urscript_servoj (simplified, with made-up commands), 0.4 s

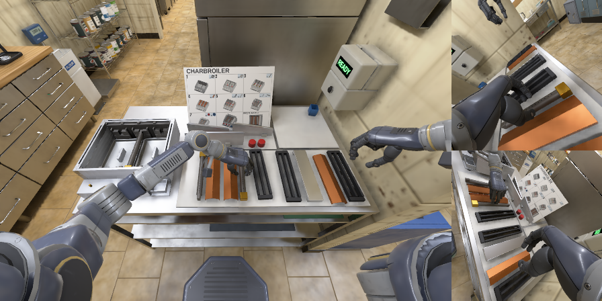R joints 84 58 -48 98 84 -102 -38, 395 -402 237, 0 0 -100, 77 64 0, 26, tips 15 27 125, 24 68 126, 6 67 126, -10 40 66, -21 39 60. L joints 24 47 -73 77 82 -60 -54, 458 -64 56, 0 -21 -98, -1 98 -21, 25, tips 15 -27 124, 24 -67 125, 6 -67 125, -10 -40 66, -22 -39 60. Torso joints 674. Base. Head 0 52. Camera 108 -1 648, 61 0 -79, 0 -100 0
right: servoj([1.4695, 1.0175, -0.8427, 1.7139, 1.4642, -1.7808, -0.6569])
right: rq_move(186)
right: set_thumb([0.015, 0.027, 0.125])
right: set_index([0.024, 0.068, 0.126])
right: set_middle([0.006, 0.067, 0.126])
right: set_ring([-0.010, 0.040, 0.066])
right: set_little([-0.021, 0.039, 0.060])
left: servoj([0.4159, 0.8139, -1.2732, 1.3510, 1.4236, -1.0389, -0.9355])
left: rq_move(189)
left: set_thumb([0.015, -0.027, 0.124])
left: set_index([0.024, -0.067, 0.125])
left: set_middle([0.006, -0.067, 0.125])
left: set_ring([-0.010, -0.040, 0.066])
left: set_little([-0.022, -0.039, 0.060])
set_torso([0.674])
set_base([0.000, 0.000, 0.0000])
set_head([-0.0004, 0.9077])

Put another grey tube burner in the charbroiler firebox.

right: rq_move(185)
right: set_thumb([0.015, 0.026, 0.124])
right: set_index([0.024, 0.067, 0.125])
right: set_ring([-0.010, 0.040, 0.065])
left: servoj([0.4063, 0.8117, -1.2706, 1.3369, 1.4252, -1.0346, -0.9445])
left: rq_move(188)
left: set_thumb([0.015, -0.028, 0.125])
left: set_middle([0.006, -0.066, 0.125])
left: set_ring([-0.010, -0.041, 0.066])
left: set_little([-0.021, -0.039, 0.060])
